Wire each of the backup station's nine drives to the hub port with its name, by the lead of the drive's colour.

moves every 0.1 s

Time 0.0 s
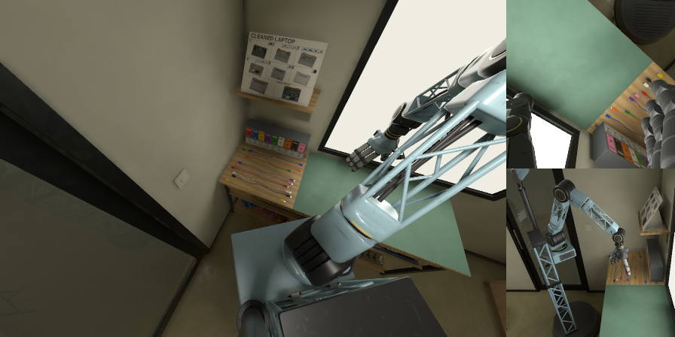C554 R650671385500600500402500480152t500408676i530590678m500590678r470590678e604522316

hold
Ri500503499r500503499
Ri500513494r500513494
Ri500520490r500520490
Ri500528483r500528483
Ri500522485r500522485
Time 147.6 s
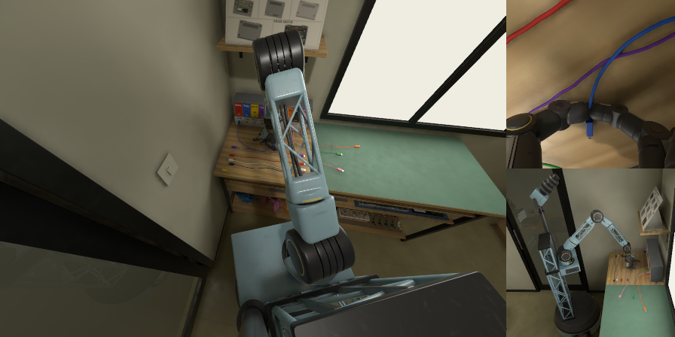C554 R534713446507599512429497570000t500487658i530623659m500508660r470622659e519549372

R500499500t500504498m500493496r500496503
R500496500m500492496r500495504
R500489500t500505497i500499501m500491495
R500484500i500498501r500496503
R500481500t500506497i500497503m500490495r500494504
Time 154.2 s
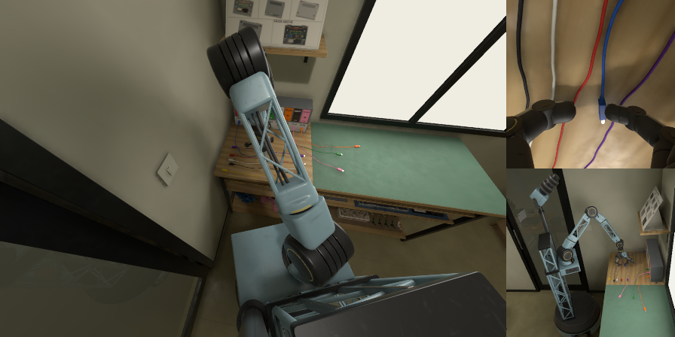C554 R522710426512599505488497599036t500469658i530625656m500528660r470625657e496546358

hold
R500499500
R500496500
R500494501
R500494500
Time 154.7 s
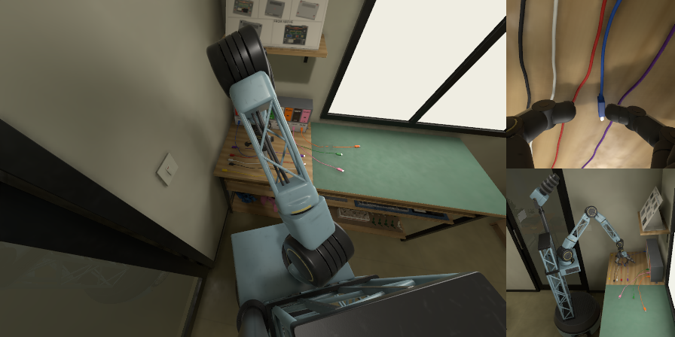C554 R522708426512599505488497599035t500469658i530625656m500528660r470625657e496545357

R500496497
R500498495
R501499494
R501500495
R501501497
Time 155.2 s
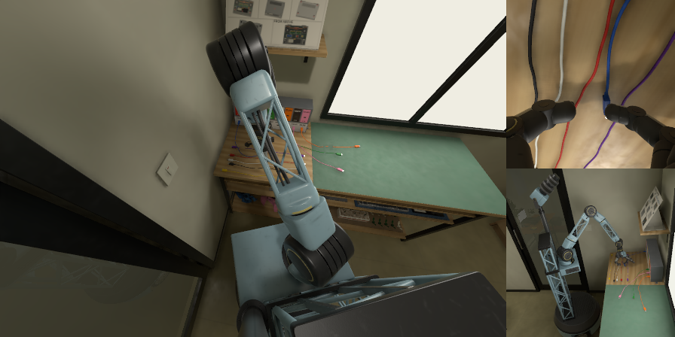C554 R522707424512599505488497599035t500469658i530625656m500528660r470625657e496543356

R500503499
R500504500
R500503500e496503501
R500502500
R500502500
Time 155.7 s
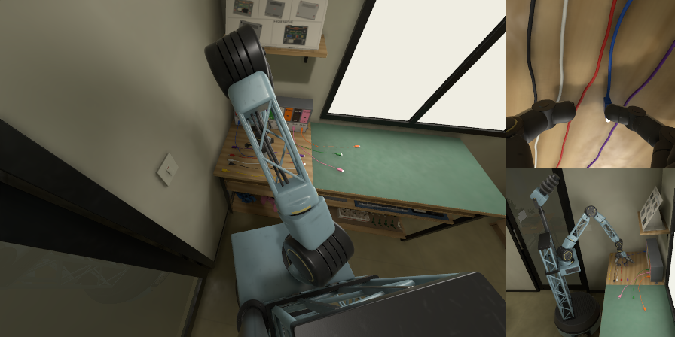C554 R522709424512599505488497599035t500469658i530625656m500528660r470625657e495545357

hold
R500500500
hold
hold
Rm500501501
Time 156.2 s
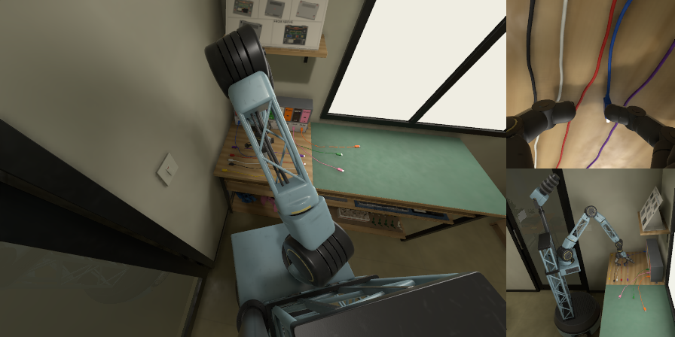C554 R522709424512599505488497599035t500469658i530625656m500528660r470625657e495545357

hold
hold
R501500499
R501500497
R501500496
R501500495
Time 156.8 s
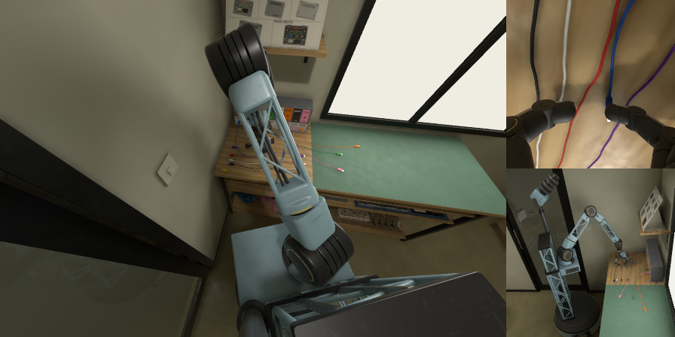C554 R523709423512599505488497599036t500469658i530625656m500528660r470625657e496544356

R501500495
R501499495
R500499495
R500498495
hold
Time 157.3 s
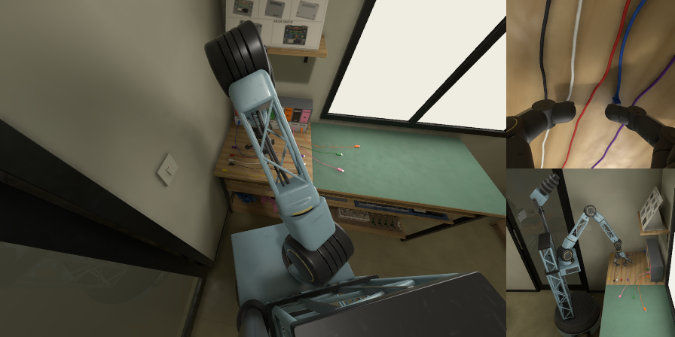C554 R523708420512599505488497599036t500469658i530625656m500529661r470625657e496543355

R501499499
hold
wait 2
R500501502
R499501504
R499502503
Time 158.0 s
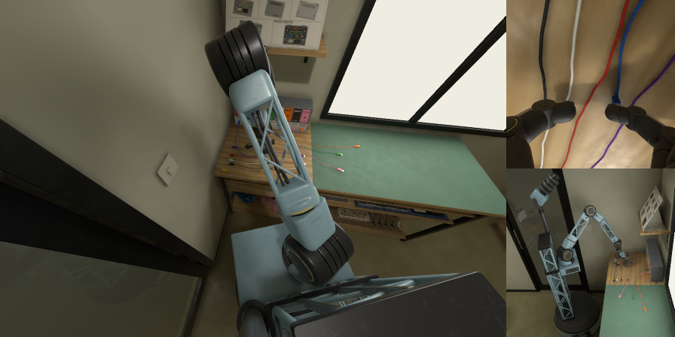C554 R523708421512599505488497599036t500469658i530625656m500529661r470625657e496543355

R500502501
R501503500
R501503500
R500500500
hold
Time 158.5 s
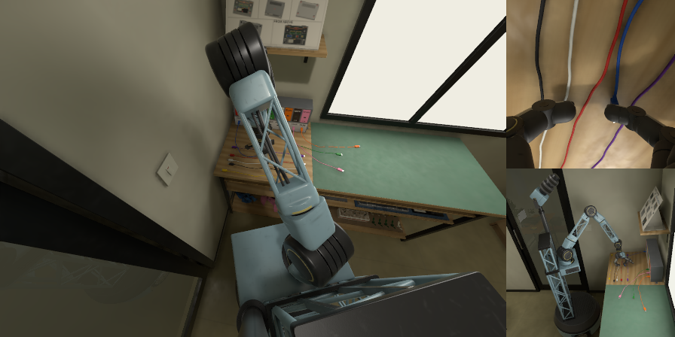C554 R523709421512599505488497599035t500469658i530625656m500528660r470625657e496544356

hold
hold
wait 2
R501500498
R501501497
R501501495
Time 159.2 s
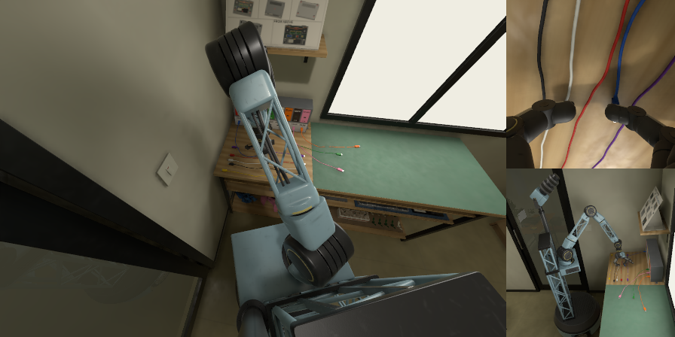C554 R523709420512599505488497599036t500469658i530625656m500528660r470625657e496543356

R501501495m500500499
R501500494
R501500494
R500500494m500500501
R500500494m500500501
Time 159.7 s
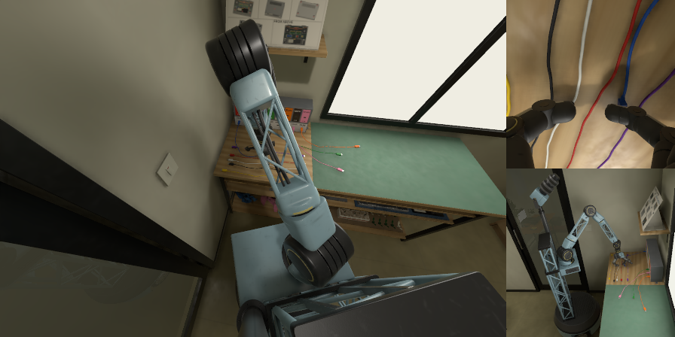C554 R523709418512599505488497599036t500469658i530625656m500528660r470625657e496542355

hold
hold
R501500500
hold
hold
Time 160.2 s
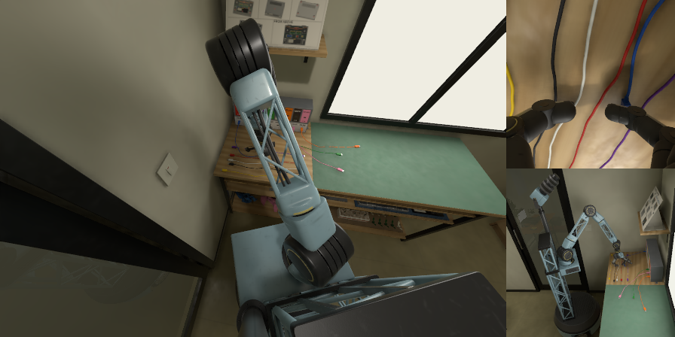C554 R523709417512599505488497599036t500469658i530625656m500528660r470625657e497542354

hold
R499500502
R499501504
R499502506
R500502507
R500501507
